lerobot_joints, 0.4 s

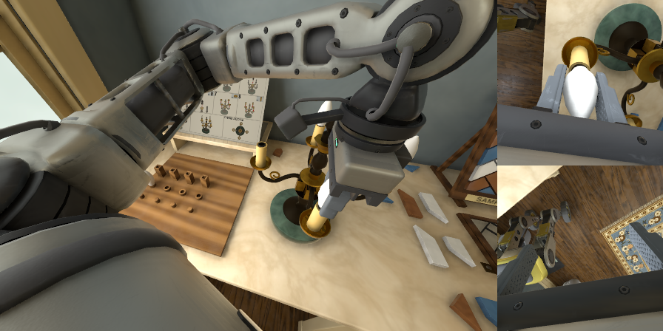R joints 24 116 14 109 129 -115 26, 251 -390 441, 0 0 -100, 0 -100 0, 110. L joints 100 23 -76 119 -74 101 -153, 305 38 289, 0 0 -100, 95 31 1, 33. Torso joints 472. Base. Head 36 44. Camera 107 49 510, 58 43 -69, 59 -80 0
{"right_j1.pos": 23.8, "right_j2.pos": 115.7, "right_j3.pos": 13.9, "right_j4.pos": 109.4, "right_j5.pos": 129.1, "right_j6.pos": -115.0, "right_j7.pos": 26.2, "right_grip.pos": 100, "left_j1.pos": 99.9, "left_j2.pos": 22.7, "left_j3.pos": -76.5, "left_j4.pos": 118.7, "left_j5.pos": -73.7, "left_j6.pos": 100.8, "left_j7.pos": -153.2, "left_grip.pos": 30, "t1.pos": 472.3, "forward.pos": 0.0, "left.pos": 0.0, "turn_left.pos": 0.0, "pan.pos": 36.5, "tilt.pos": 43.7}

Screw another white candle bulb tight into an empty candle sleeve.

{"right_j1.pos": 23.8, "right_j2.pos": 115.7, "right_j3.pos": 13.9, "right_j4.pos": 109.4, "right_j5.pos": 129.1, "right_j6.pos": -115.0, "right_j7.pos": 26.2, "right_grip.pos": 100, "left_j1.pos": 100.8, "left_j2.pos": 22.8, "left_j3.pos": -77.4, "left_j4.pos": 118.5, "left_j5.pos": -73.2, "left_j6.pos": 100.0, "left_j7.pos": -140.9, "left_grip.pos": 43, "t1.pos": 472.3, "forward.pos": 0.0, "left.pos": 0.0, "turn_left.pos": 0.0, "pan.pos": 36.4, "tilt.pos": 43.7}
